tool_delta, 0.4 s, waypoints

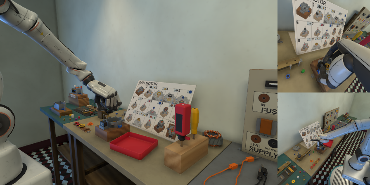R -166 259 872, 4 99 14, 99 -2 -13, 6, tips 25 47 155, 25 86 157, 9 63 91, -14 60 82, -31 59 74. Base. Camera 366, 0 17 99, 100 1 0

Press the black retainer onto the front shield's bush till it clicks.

R458538511500500490494t500505498i500497498m500500500r500500500l501500501 B500500500
